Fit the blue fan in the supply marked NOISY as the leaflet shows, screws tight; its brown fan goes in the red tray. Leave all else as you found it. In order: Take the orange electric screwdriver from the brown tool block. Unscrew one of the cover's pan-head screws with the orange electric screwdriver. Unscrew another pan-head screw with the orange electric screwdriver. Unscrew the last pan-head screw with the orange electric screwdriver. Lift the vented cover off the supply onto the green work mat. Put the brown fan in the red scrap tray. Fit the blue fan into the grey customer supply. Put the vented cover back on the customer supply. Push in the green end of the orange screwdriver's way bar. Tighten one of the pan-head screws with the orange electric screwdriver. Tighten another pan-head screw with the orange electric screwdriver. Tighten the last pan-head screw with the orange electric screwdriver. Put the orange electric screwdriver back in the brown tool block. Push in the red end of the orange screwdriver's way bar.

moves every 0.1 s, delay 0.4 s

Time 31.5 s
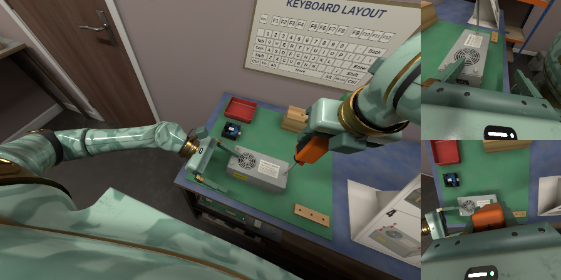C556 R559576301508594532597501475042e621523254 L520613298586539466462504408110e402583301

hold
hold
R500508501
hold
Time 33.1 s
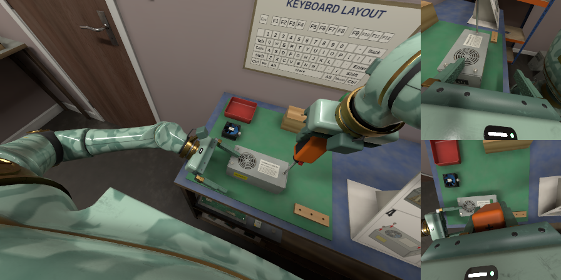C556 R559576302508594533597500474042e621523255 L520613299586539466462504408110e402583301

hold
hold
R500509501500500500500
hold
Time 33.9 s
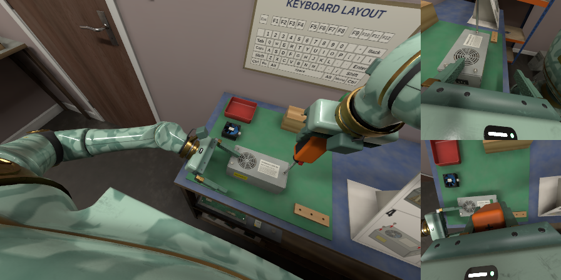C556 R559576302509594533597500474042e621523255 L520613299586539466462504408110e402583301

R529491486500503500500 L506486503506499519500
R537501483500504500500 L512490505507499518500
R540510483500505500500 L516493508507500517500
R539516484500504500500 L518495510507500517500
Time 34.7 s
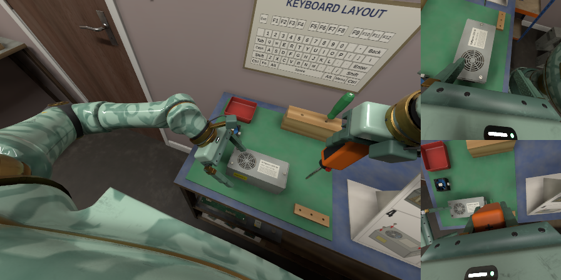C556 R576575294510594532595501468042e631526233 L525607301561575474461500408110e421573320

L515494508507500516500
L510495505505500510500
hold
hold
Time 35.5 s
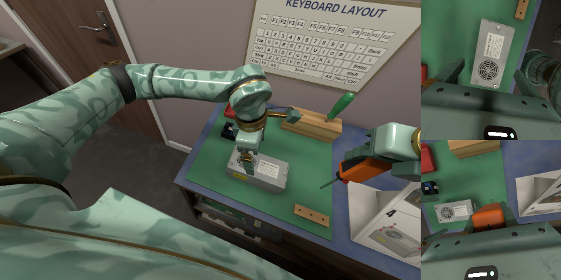C556 R583579291511594532594501467042e634529227 L536603307528595488461500408110e450559331

L507528496
L508530495
L507526496500500500500
L506524496
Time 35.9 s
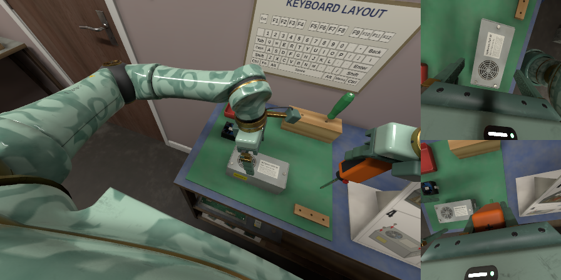C556 R583579291511594532594501467042e634529227 L536604307528595488461500408110e450560330

L506522497
L506522497
L506521497
L504513497
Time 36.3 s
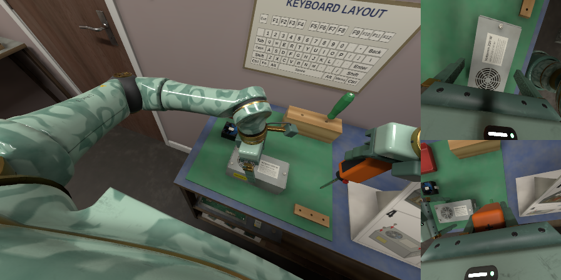C556 R583579291511594532594501467042e634529227 L539616306528595488461499408110e453567328

L501503499500500500500
L499500500
hold
L499500499500500500460
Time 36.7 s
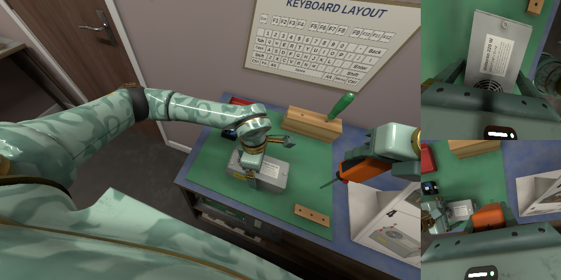C556 R583579291511594532594501467042e634529227 L542625304528595488461499408110e455571326

L500499499500500500460
L500499500500500500460
L500499500500500500490
L499498500500500500490
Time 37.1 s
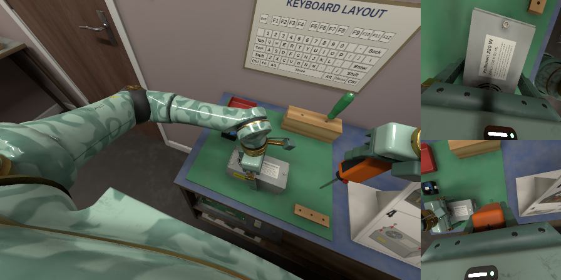C556 R583579291511594532594501467042e634529227 L542626304528595488461499408110e456571325

L499493499500500500490
L500485499
L500475500
L500466500
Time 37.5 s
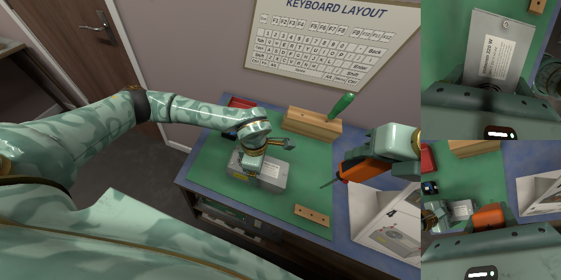C556 R583579291511594532594501467042e634529227 L542626304528595487461499408088e456571325

L500462500
L499464499
L499477499
Le501500500
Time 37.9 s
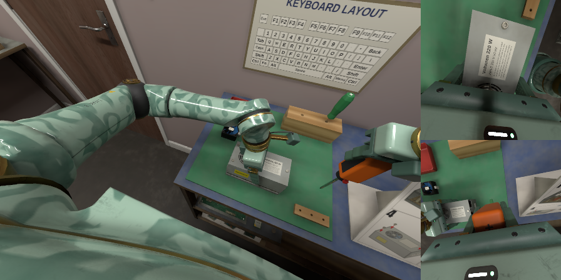C556 R583579291511594532594501467042e634529227 L542616304528595488461499408088e456566328

hold
hold
L511499516
L522499532
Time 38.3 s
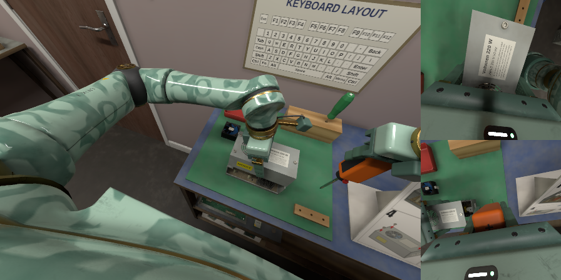C556 R583579291511594532594501467042e634529227 L542606304528595487461499408088e457561329

L526499538
L526500538500500499500
L525502537
L523507534
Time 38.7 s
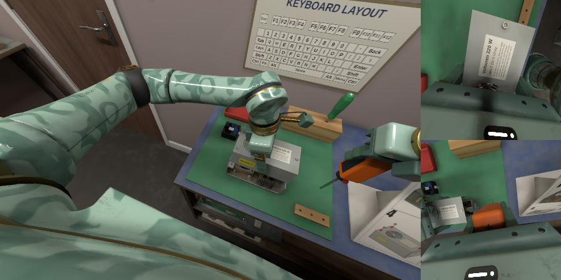C556 R583579291511594532594501467042e634529227 L547606311527595487461499408088e460560329

L517519524
R500499499 L508530512
L502534505
L500532501
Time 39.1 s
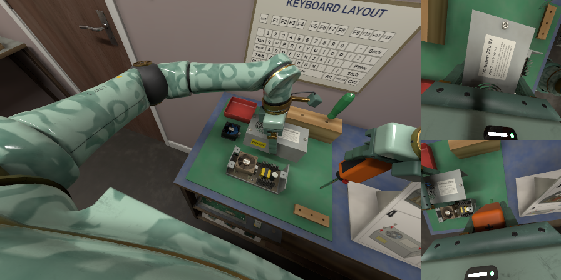C556 R583579291511594532594501467042e634529227 L558608327528595486461498408088e470557327

L500525499
L500517499
L499508499
hold
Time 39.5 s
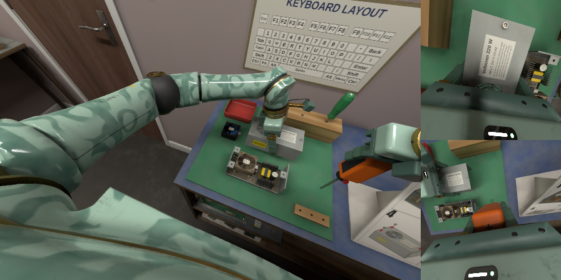C556 R583579291511594532594501467042e634529227 L560620331528595487461499408088e473562325

hold
L500501499499500500518
hold
hold
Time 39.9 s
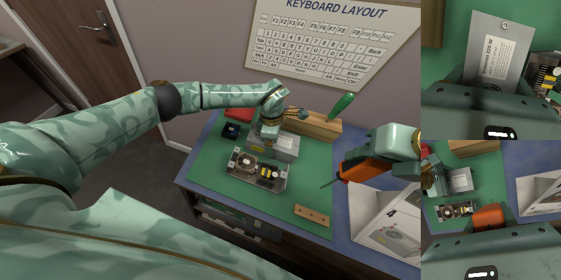C556 R583579291511594532594501467042e634529227 L560627331528595488461500408088e474566323

hold
L498496500
L494482502e492495505
L489466503500500499497
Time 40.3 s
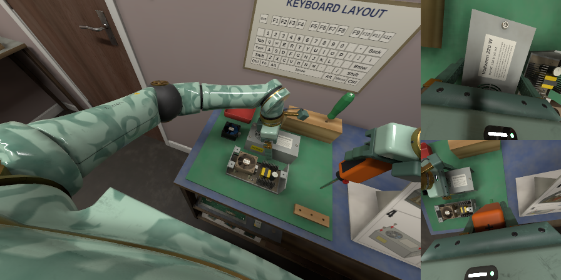C556 R583579291511594532594501467042e634529227 L560627331528595487461499408106e474566323

L483462500
L478466494499500499492
L471476483
L464485474499500499493
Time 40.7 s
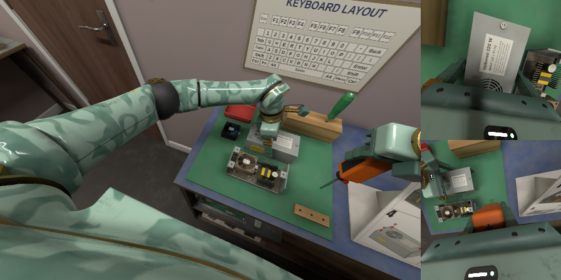C556 R583579291511594532594501467042e634529227 L558620331529595487461500408104e470563325

L461491470
L461491469499500499493
L461491469
L464492471
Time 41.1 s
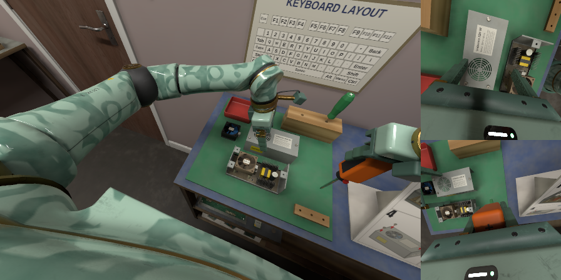C556 R583579291511594532594501467042e634529227 L548609326531594487461500408090e461560329

L477495481499501500500e481504498
Le493504498
hold
hold
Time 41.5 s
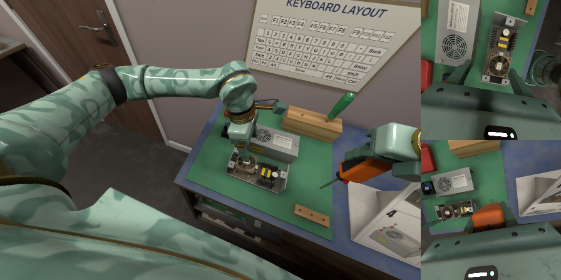C556 R583579291511594532594501467042e634529227 L531605314533594487461500408082e443560330

R499499499
hold
L502507498500500500497
L506520497
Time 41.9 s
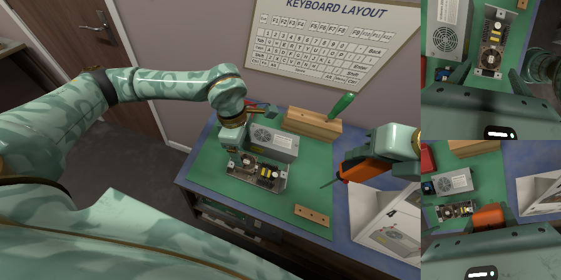C556 R583579291511594532594501467042e634529227 L528605311532593486461500408082e438561330

L508526496
L508525496500499500500
L507522496
L507521496
L506516497
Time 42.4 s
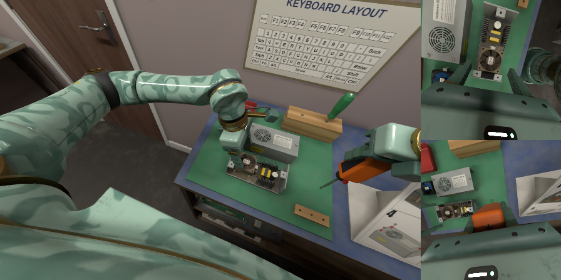C556 R583579291511594532594501467042e634529227 L530610310532594485460499408079e441565328

L502507498
hold
hold
L500500500
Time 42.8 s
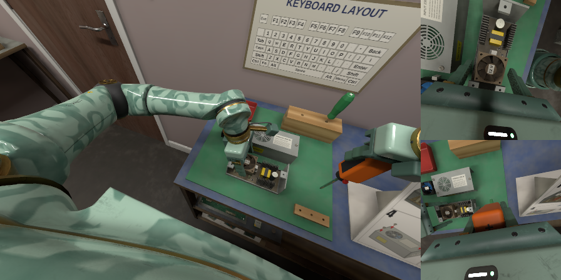C556 R583579291511594532594501467042e634529227 L533619308532594486461499408079e443569327

L500500500500500500460
L500500499500500500460
L500499499500500500460
L499499500500500500490
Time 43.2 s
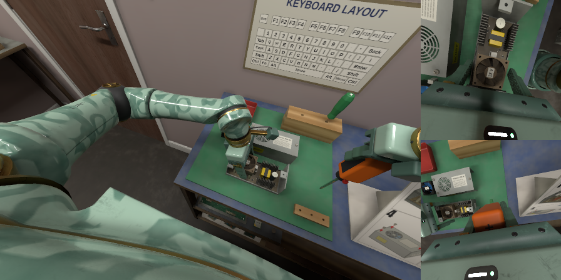C556 R583579291511594532594501467042e634529227 L533621308532594486461499408079e443570326

L499495500500500500490
L500488500500500500490
L500477501
L500464502
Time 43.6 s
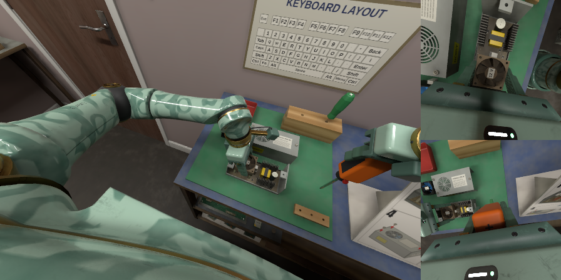C556 R583579291511594532594501467042e634529227 L533621308532594486461499408059e444570326

L501465513500496500500
L502479531500488500500
L503491546500483500500
L503497552500481500500
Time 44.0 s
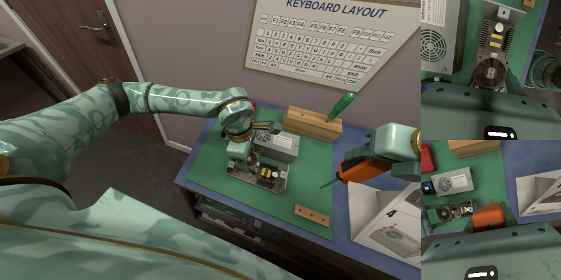C556 R583579291511594532594501467042e634529227 L533614308532594486461499408059e444567327

L503499553501481500500
L503501552501481500500
L504504553501480499500
L503508553501480499500e510505499
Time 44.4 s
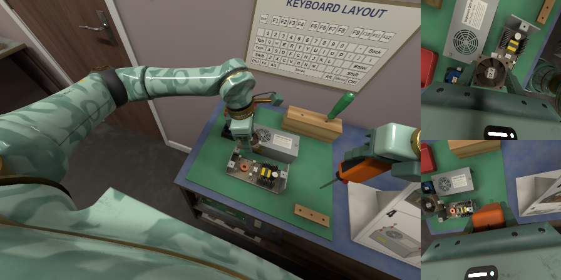C556 R583579291511594532594501467042e634529227 L534606327534594493483498401059e443561330

L502512551501481500500e514506498
L503515550501481500500e518505498
L503517550502481500500e521505497
L502518551502480500500
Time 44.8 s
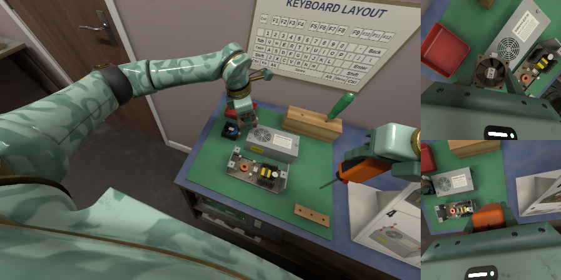C556 R583579291511594532594501467042e634529227 L536607347535594502508499400059e445560330

L501514539501484500500
L501506518
L500501504
hold
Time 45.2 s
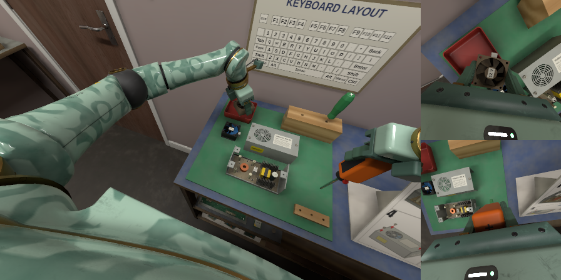C556 R583579291511594532594501467042e634529227 L537614369533594512536499407059e453562329

hold
hold
L500515500
L501529500500500499500
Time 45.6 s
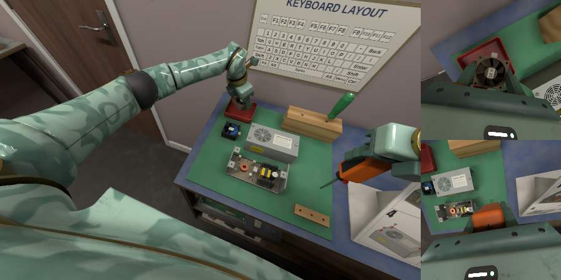C556 R583579291511594532594501467042e634529227 L537617377532594516546499411059e459563328

L501528500
L500517500
L499508499
hold
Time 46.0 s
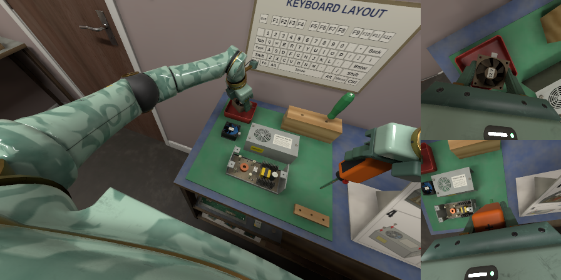C556 R583579291511594532594501467042e634529227 L537624377532593515546499411059e460566327

hold
hold
L499502499500500500512
hold
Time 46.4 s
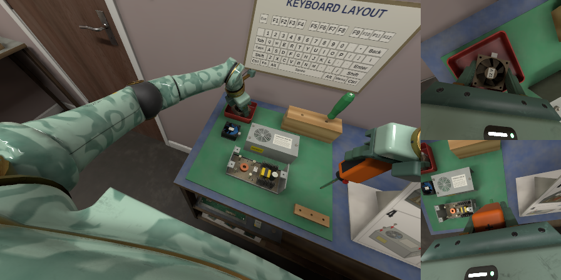C556 R583579291511594532594501467042e634529227 L537628377533593516546499411059e461568326

hold
hold
L498492498500505501500
L494481496500512501500
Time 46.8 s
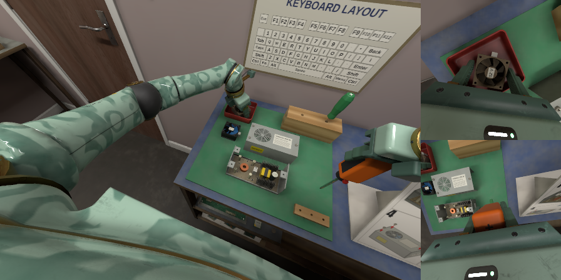C556 R583579291511594532594501467042e634529227 L537629377533593516546499411071e460568326

L490474493500517500500
L489474489500519500500
L488479485500519501503
L488485479499519501500
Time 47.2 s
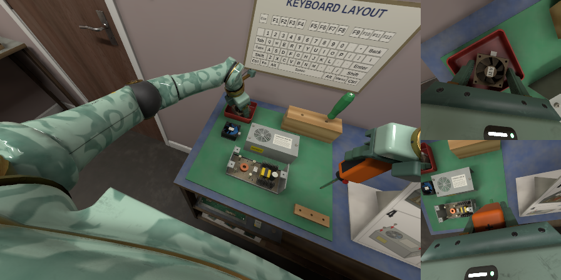C556 R583579291511594532594501467042e634529227 L537626376533593514541500409071e460568326

L486490474499519501500
L485492472499519500500
L485493471499520500505
L485494471499520501500
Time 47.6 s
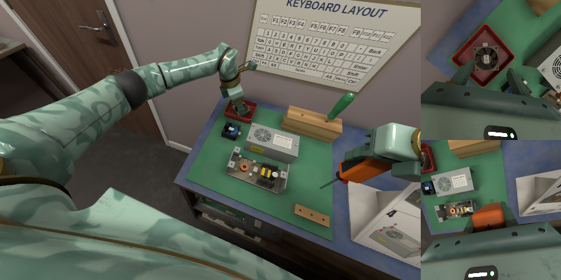C556 R583579291511594532594501467042e634529227 L531616370535594504511500401074e450562330

L485494471500519501500
L485493471500519501500
L488494477499515501500
L494497489
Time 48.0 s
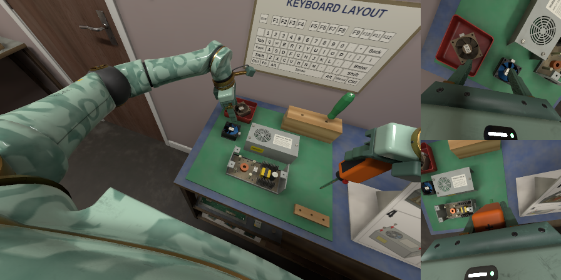C556 R583579291511594532594501467042e634529227 L525614358534594494482500402079e441560330

L498499496499502500503
hold
hold
hold
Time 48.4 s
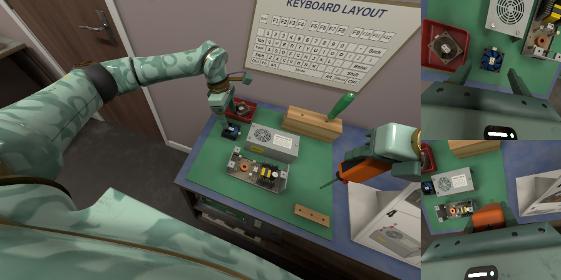C556 R583579291511594532594501467042e634529227 L520611350531594488463500407079e436559330

hold
L500500500
hold
hold
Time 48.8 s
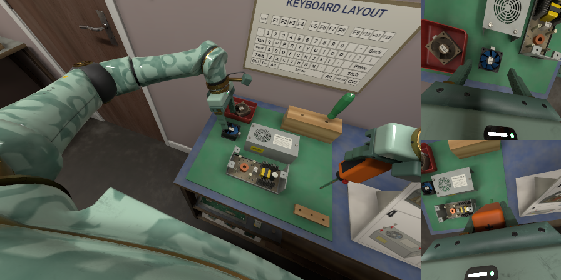C556 R583579291511594532594501467042e634529227 L520611349531594487462499407082e435559330

hold
L503513498500501500497e504511497
L505526497
L507528496500501500500
L507524496
L507521496
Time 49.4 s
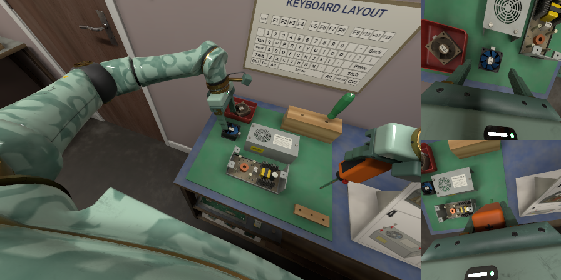C556 R583579291511594532594501467042e634529227 L520612349531594487462500407082e435559330

L506520497
L504513498
hold
hold
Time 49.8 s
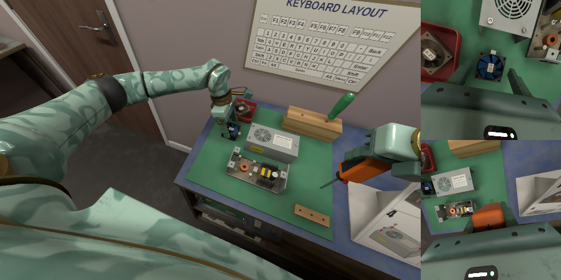C556 R583579291511594532594501467042e634529227 L524625348531594486461499408079e440566328

L499499499
L499499499500500500460
L500499499500500500460
L500499499500500500460
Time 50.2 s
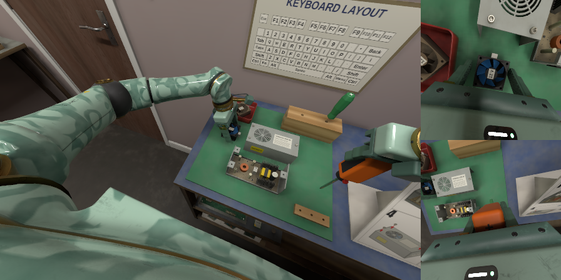C556 R583579291511594532594501467042e634529227 L525629347531594486461499408079e441568327

L500499500500500500490
L499496500500500500490
L500480499500500500490
L500463499
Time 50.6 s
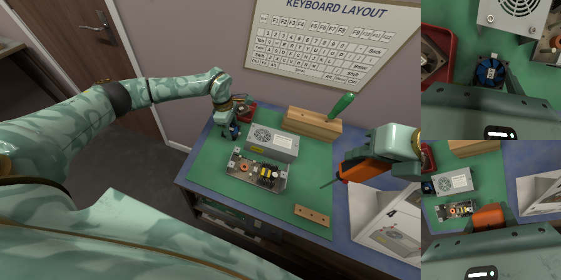C556 R583579291511594532594501467042e634529227 L525628347531594486461499408059e441568327

L500456497
L502458490
L505471475
L508485460
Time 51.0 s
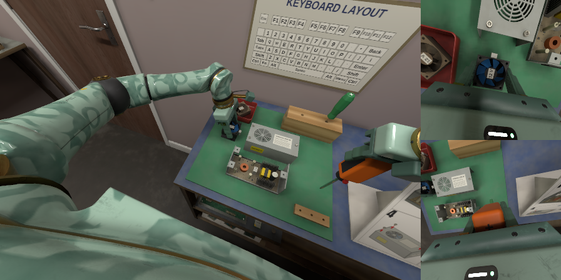C556 R583579291511594532594501467042e634529227 L525620347531594486461499408059e440564329

L510495451
L511499449
L511500449
L510501451e513512497
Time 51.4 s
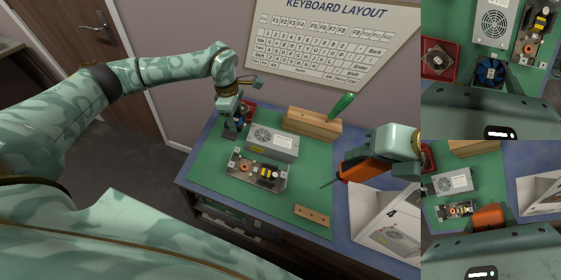C556 R583579291511594532594501467042e634529227 L527608337531594486461499408059e439559330

L508508461
L505514473
L502510487
L501503496
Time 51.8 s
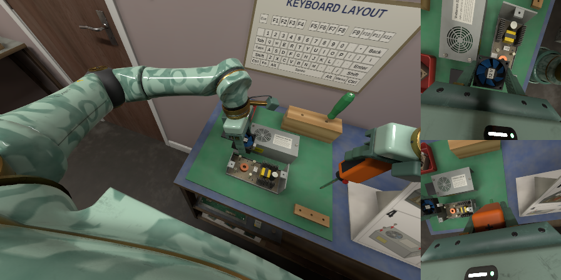C556 R583579291511594532594501467042e634529227 L532608315531594486461499408059e443563329

L500500499
hold
hold
L499503500498499499500
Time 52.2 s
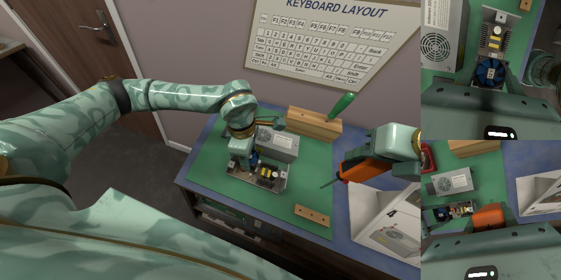C556 R583579291511594532594501467042e634529227 L533612308531594486461499408059e445566328

L499507499495499498500
L499514499
L499518500
L499513500500499500500
hold
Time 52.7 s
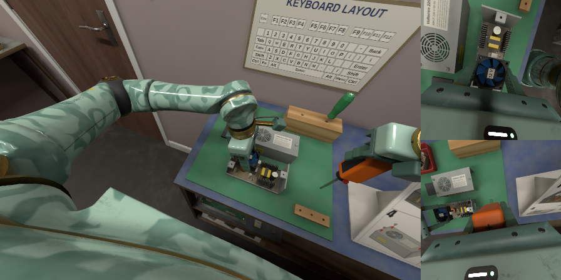C556 R583579291511594532594501467042e634529227 L533612308531594485461498408059e444567328

hold
hold
hold
hold
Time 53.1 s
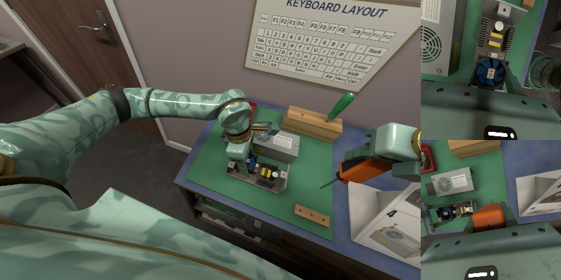C556 R583579291511594532594501467042e634529227 L533619308533593482462495408059e443571326

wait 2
L500500499501501500500
L500501500
L500503500501500500500
L500505499
L499506499
L499506499
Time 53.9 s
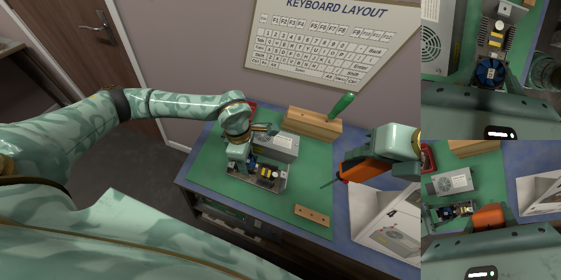C556 R583579291511594532594501467042e634529227 L533619308532593482461496408059e443571326

L499505499
L499505499
hold
hold
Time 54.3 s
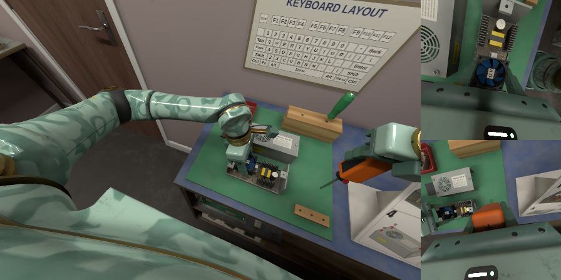C556 R583579291511594532594501467042e634529228 L533621308533593484462498408059e443572326

L499505499498500500516
hold
hold
hold
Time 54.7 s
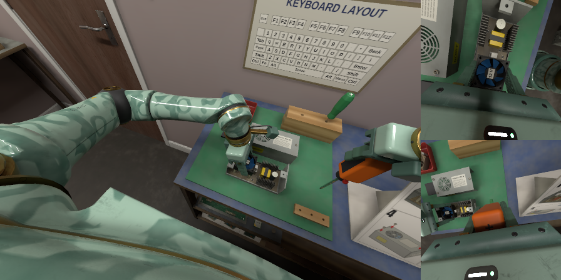C556 R583579291511594532594501467042e634529228 L533621308533593484462498408059e443572326

L499496499
L495486502501500500500
L493476504502500501513
L502473500503501502500
